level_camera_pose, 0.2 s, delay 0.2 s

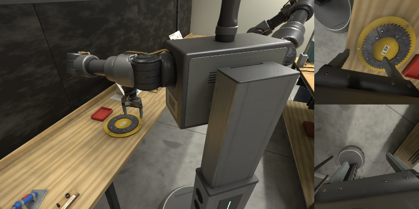R 533 484 989, 0 100 0, 97 0 25, 110. L -165 613 840, 0 100 0, -95 0 32, 96. Base. Camera 712, -2 54 84, 100 3 0
R633621497500600500597500525110 L459653460500600500405500532096 B500500500

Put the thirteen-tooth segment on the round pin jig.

L468638463500600500405499532110
